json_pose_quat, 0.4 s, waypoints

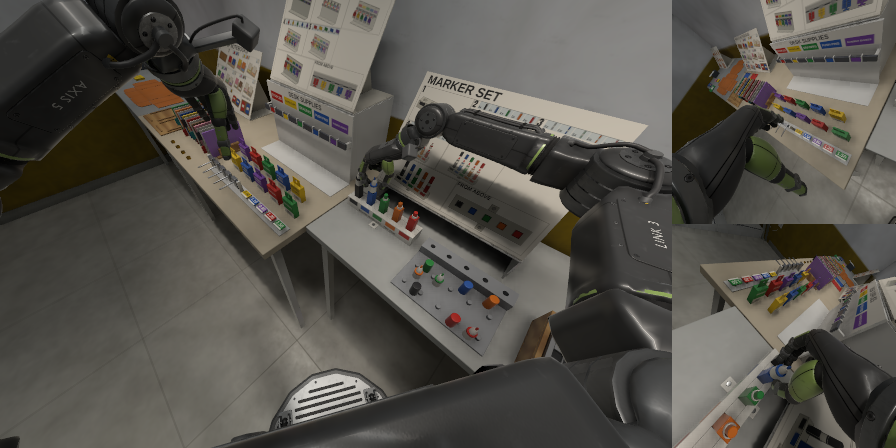R 572 -235 113, -1 0 -100, 65 76 -1, 27, tips 15 26 124, 24 68 125, 6 68 125, -10 40 66, -22 39 60. L 555 98 300, 0 0 -100, -100 0 0, 96, tips 15 12 123, 21 -106 124, 4 -106 125, -13 -107 122, -28 -104 102. Base. Camera 100 -18 523, 64 -14 -75, -21 -98 0
{"right": {"position": [0.572, -0.235, 0.113], "rotation": [0.002, -0.347, -0.938, 0.003], "gripper": 0.027, "thumb": [0.015, 0.026, 0.124], "index": [0.024, 0.068, 0.125], "middle": [0.006, 0.068, 0.125], "ring": [-0.010, 0.040, 0.066], "little": [-0.022, 0.039, 0.060]}, "left": {"position": [0.555, 0.098, 0.300], "rotation": [0.000, -0.707, 0.707, 0.001], "gripper": 0.096, "thumb": [0.015, 0.012, 0.123], "index": [0.021, -0.106, 0.124], "middle": [0.004, -0.106, 0.125], "ring": [-0.013, -0.107, 0.122], "little": [-0.028, -0.104, 0.102]}, "base": [0.000, 0.000, 0.000]}

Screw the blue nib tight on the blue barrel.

{"right": {"position": [0.574, -0.236, 0.112], "rotation": [-0.002, 0.033, -0.999, 0.004], "gripper": 0.022, "thumb": [0.015, 0.030, 0.124], "index": [0.024, 0.064, 0.125], "middle": [0.006, 0.063, 0.125], "ring": [-0.010, 0.041, 0.066]}, "left": {"position": [0.555, 0.099, 0.300]}, "base": [0.000, 0.000, 0.001]}
